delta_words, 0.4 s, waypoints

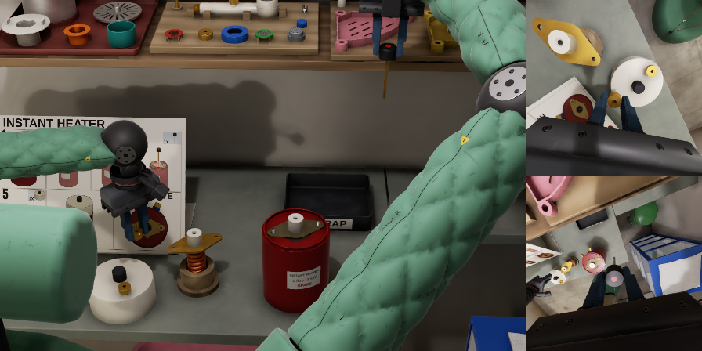R 212 656 1343, -1 100 0, 98 1 -17, 30. L -274 1032 1301, 1 100 0, -77 1 -64, 23. Camera 1182, -1 57 82, 100 2 0

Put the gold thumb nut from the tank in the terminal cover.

R away 2 tipaway 0 close 30 L left 25 down 64 away 2 cw 8 close 23
